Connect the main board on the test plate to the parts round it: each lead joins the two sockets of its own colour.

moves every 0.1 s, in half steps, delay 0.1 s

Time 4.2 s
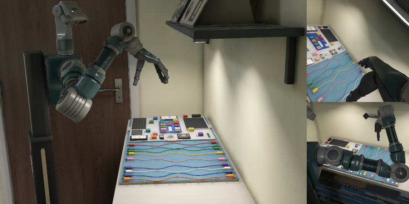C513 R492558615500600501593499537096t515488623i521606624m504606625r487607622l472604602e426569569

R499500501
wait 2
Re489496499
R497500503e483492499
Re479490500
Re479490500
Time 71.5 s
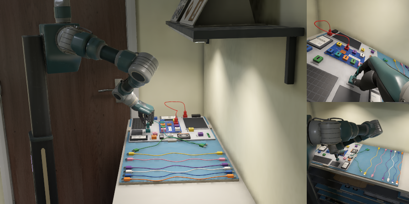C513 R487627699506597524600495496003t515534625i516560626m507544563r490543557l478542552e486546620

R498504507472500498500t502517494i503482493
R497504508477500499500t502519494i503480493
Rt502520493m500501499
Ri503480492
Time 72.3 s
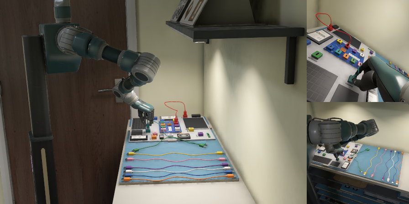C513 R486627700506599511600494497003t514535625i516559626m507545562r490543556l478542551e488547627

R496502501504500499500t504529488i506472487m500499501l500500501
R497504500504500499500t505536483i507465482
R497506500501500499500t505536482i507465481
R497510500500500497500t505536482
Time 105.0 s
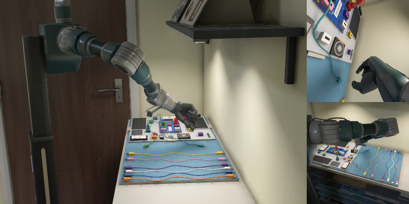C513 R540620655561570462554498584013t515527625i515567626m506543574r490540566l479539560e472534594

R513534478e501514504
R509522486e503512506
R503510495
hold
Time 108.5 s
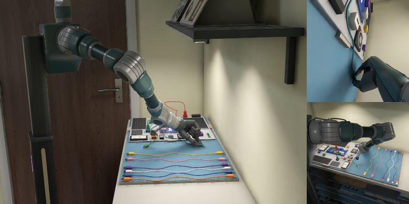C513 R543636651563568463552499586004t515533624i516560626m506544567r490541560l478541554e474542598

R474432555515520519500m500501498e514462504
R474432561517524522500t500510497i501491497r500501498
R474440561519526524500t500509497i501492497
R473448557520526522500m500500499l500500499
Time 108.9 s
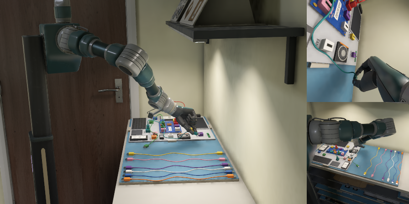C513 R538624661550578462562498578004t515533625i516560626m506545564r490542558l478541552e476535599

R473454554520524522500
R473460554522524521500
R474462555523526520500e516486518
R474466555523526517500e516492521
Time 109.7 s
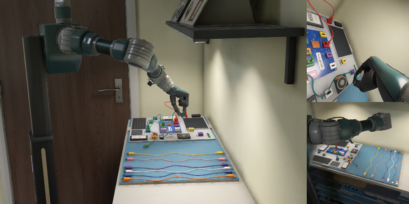C513 R527608684514597480586498551004t514534624i516560626m506545564r490542557l478541551e482530606

R469484558528524513500
R466488558528524510500
R466490558528524510500e510512523
R466494560529524509500
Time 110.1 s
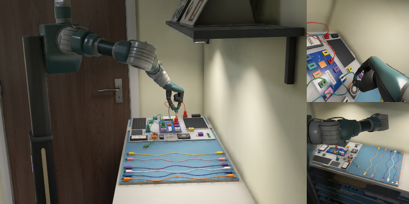C513 R520605697503600499594498534004t515533624i516560625m506545564r490542557l478541551e484534610

R463496563529524506500
R458502567529524506500
R459506569529524506500
R461524564530524503500e504546540
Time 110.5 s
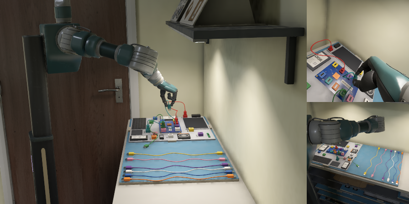C513 R513604711499598520599498516004t515533624i516560625m506545564r490542557l478541551e486539616

R466542555525520501500
R474554537516512499500
R486554520507506499500
R491544508
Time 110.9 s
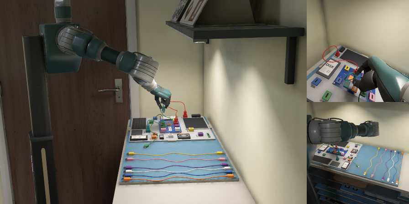C513 R507612722501593536600498502004t515533624i516560625m506545564r490542557l478541551e486549624

R494532503
R496518501
hold
hold
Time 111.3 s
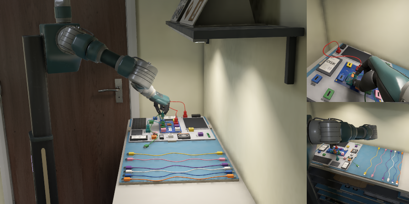C513 R506619723501593537600498501004t515533624i516560625m506545564r490542557l478541551e485554625

hold
R500498506
R501500513501502499500
R503504521
R503510524501502499500e506506524
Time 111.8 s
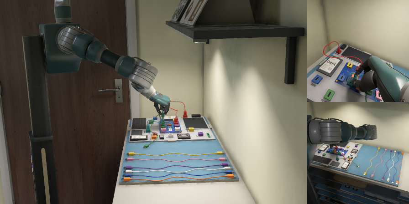C513 R506619725502593537600498501004t515533624i516560625m506545564r490542557l478541551e485554626

R502514523501502499500
R502516520
R499516514501502499500
R498514507
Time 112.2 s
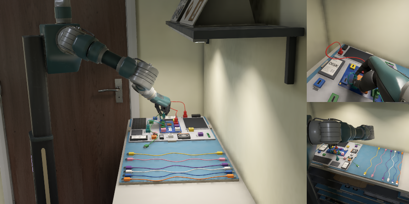C513 R508622729503592538600497499004t515533624i516560625m506545564r490542557l478541551e486556631

R490510498
R485502492
R481500488
R481498488
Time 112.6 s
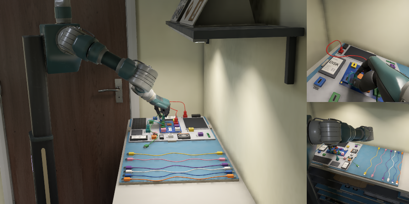C513 R506624729504592539600497499004t515533624i516560625m506545564r490542557l478541551e485558631

R480500486
R480500486
R481500488
R485498492e500494494
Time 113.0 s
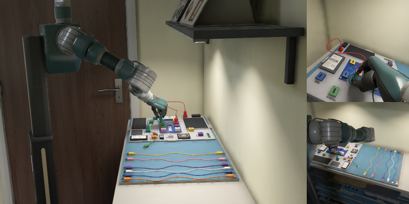C513 R503624726504592539600497499004t515533624i516560625m506545564r490542557l478541551e484559629

R497492497
R508486500
R516482499
R517480495
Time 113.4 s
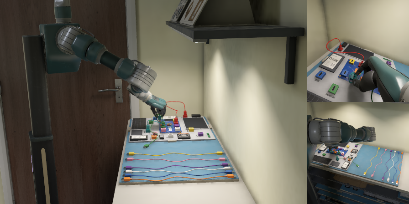C513 R502623725504592539600497499004t515533624i516560625m506545564r490542557l478541551e484557628

R513482494
R507486496
hold
hold
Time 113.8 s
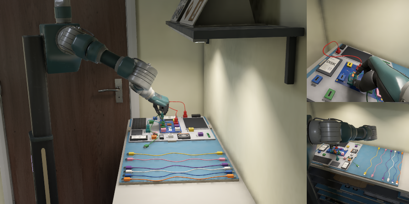C513 R505620724504592539600497499004t515533624i516560625m506545564r490542557l478541551e485555626

hold
hold
R498502507
R498504513499502501500
R496508520
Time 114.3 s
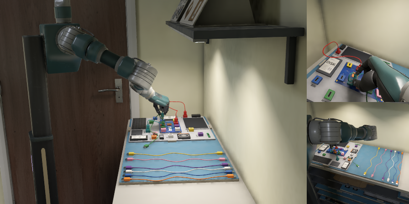C513 R506620724504592539600497499004t515533624i516560625m506545564r490542557l478541551e485555626

R497512521
R498514515
R497514511
R497512505
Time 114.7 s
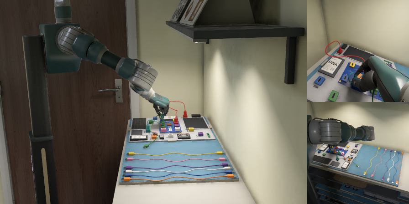C513 R506622728503592538600497498004t515533624i516560625m506545564r490542557l478541551e485557630

R497510503
R499508501
R499506501
R497506500t500509497i501491497
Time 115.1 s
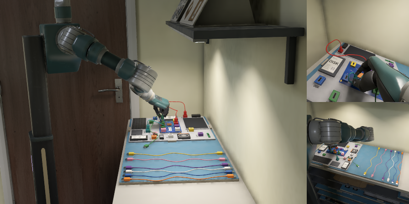C513 R506624728503592538600497498004t515533624i516560625m506545564r490542557l478541551e485559631

R494504500t501511497i502489497r499501500l500501500
R494504500t501513496i502488496
R497506500497500500500t501514496i502486495m500500499r500501499
R499506499489500499500t501516495i502484494e509490516
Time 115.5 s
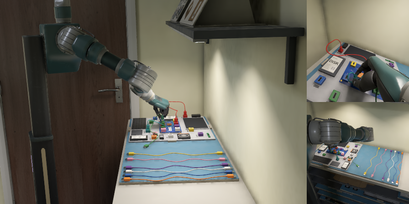C513 R506625728503592538600497498003t515534624i516560626m506545564r490543557l478542551e484559631

R497504497479498500500t501518494i503483493
R496506496473498500500i503483494
R496506493470498500500
R496506490470498500500
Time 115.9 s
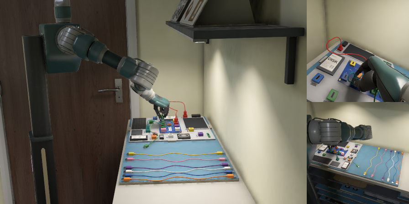C513 R506625728503595530600497499003t515534624i516559625m506545563r490543556l478542551e487557636

R499504493475498499500
R497500497483498499500t502512497i502488496l501500499
Rt501508498i501492497
Rl501500500
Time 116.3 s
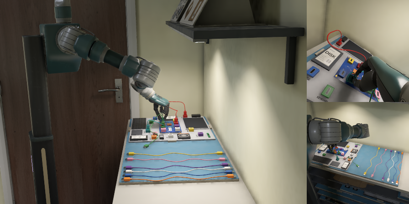C513 R506626726503599511600496502003t515534624i516559626m506545563r490543556l478542551e488556641

Rm500500501
R499498501r500500501
R499494501
R497488500503500500500
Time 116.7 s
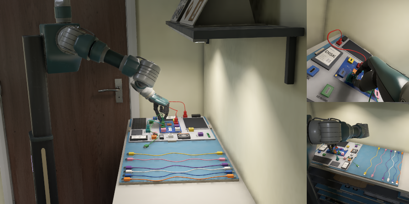C513 R506626726503599510600497502004t515533624i516560625m506545563r490543556l478542551e488555641

R497484497513502502500
R497486494525504504500e495494456
R498488491532506506500
R498490489532504506500
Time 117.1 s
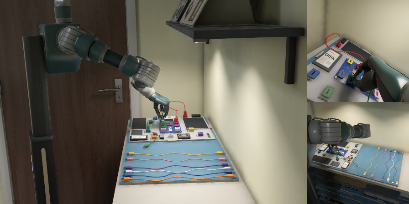C513 R506623725502598519600498500004t515533624i516560625m506545563r490543557l478542551e488555637

R498494489528504504500
R496498490521504503500
R496498496511502501500
hold
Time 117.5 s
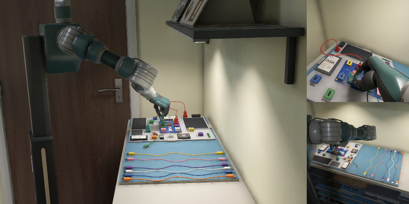C513 R506622723500592538600501496004t515533624i516560625m506545563r490543557l478542551e485556626

R499498501
R499500501500500500500
hold
hold
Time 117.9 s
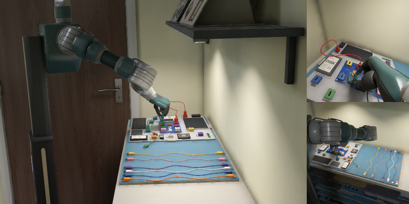C513 R506622723500592540600502496004t515533624i516560625m506545563r490543557l478542551e484556625

R498498507501502499500
R501498516
R501502526504502499500
R501508528506504497500
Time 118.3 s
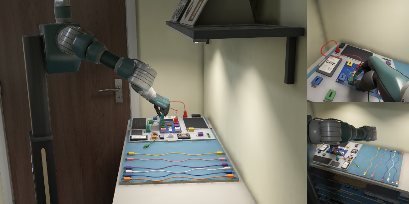C513 R506622724501592540600501496004t515533624i516560625m506545563r490543557l478542551e484556627

R500514521
R497516511503502497500e499508511
R490510498
R485504489
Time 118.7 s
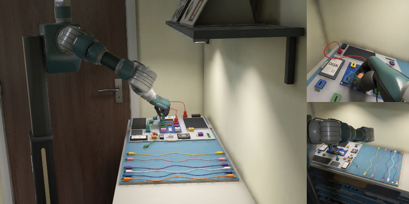C513 R507624729503590543600500493004t515533624i516560625m506545563r490543557l478542551e484559630

R480502483t502509497
R477502483i501492498
R475502485t502510497i501490497
R482498486t500508498i501491498
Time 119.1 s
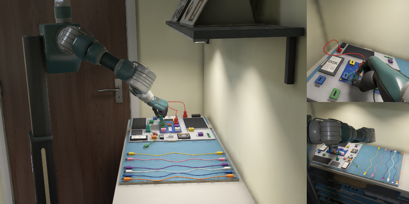C513 R503625726503590544600500493004t515534624i516560625m506545563r490543557l478542551e483560628

R495492494t500508498
R507488502
R514482501
R516480497
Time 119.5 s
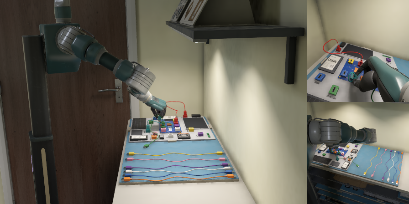C513 R502623724503590543600500493004t515533624i515560626m506545563r490543557l478542551e482559626

R512482495
R507486496
hold
R500496500
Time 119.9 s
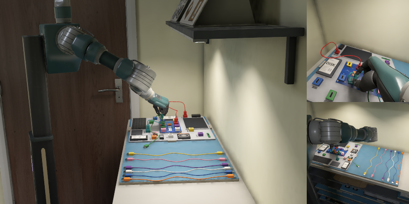C513 R505620723503590543600500493004t515533624i515560626m506545563r490543557l478542551e483557624

hold
hold
R497500508e505496509
R495502515
R495504521500500497500
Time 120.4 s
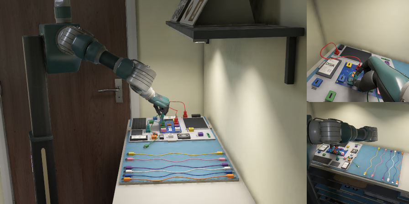C513 R506620724503590543600500493004t515533624i515560626m506545563r490543557l478542551e484556625

R495508521499498496500
R495512518
R495514512500498497500
R495514507
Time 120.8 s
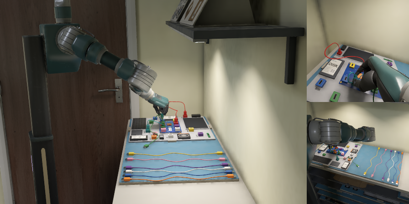C513 R505621728504590543600498494004t515533624i515560626m506545563r490543557l478542551e484558629

R497510503
R500506500
R500504500
R499504501
